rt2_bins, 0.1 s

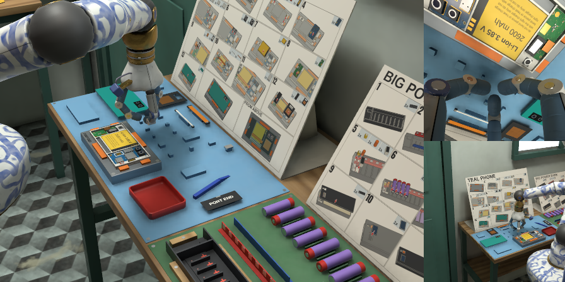R 465 -102 45, -1 1 -100, 22 98 1, 12, tips 0 -14 133, 12 7 133, -12 7 133. Base. Camera -206 -1054 717, 57 62 -53, 73 -68 0

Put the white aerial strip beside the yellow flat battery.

0 145 119 127 128 128 127 233 128 128 128 128 128 128 128 128 128 128 128 128
